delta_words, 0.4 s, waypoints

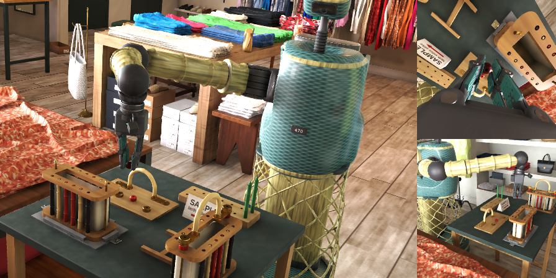R -157 598 1328, 1 100 1, -99 1 12, 17. Base. Camera 801, 4 36 93, 99 -10 0

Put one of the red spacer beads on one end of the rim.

R left 43 near 65 ccw 14 close 17
